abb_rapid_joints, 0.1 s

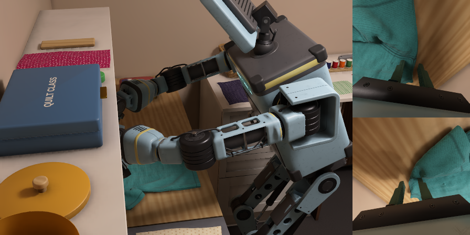R joints 91 15 -64 61 55 -79 -33, 673 -119 34, 26 9 -96, -92 31 -23, 34. L joints 106 12 -98 56 79 -64 -24, 672 85 24, 25 -7 -96, 92 32 22, 34. Torso joints 419. Base. Camera 601 1244 990, -13 -85 -52, -99 16 -1
T_ROB_R: MoveAbsJ [90.9,15.3,-64.4,61.3,54.6,-78.7,-32.6], vmax, fine, tool0;
T_ROB_R: g_MoveTo 34.5;
T_ROB_L: MoveAbsJ [106.1,11.7,-97.6,56.2,79.1,-64.2,-23.8], vmax, fine, tool0;
T_ROB_L: g_MoveTo 34.3;
Set_torso [418.9];
Set_base [0.0,0.0,0.0];

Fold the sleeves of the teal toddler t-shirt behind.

T_ROB_R: MoveAbsJ [91.3,15.6,-64.3,61.4,53.4,-77.0,-32.8], vmax, fine, tool0;
T_ROB_L: MoveAbsJ [106.6,11.8,-97.6,55.9,77.4,-62.8,-23.5], vmax, fine, tool0;
Set_base [0.1,0.0,0.0];
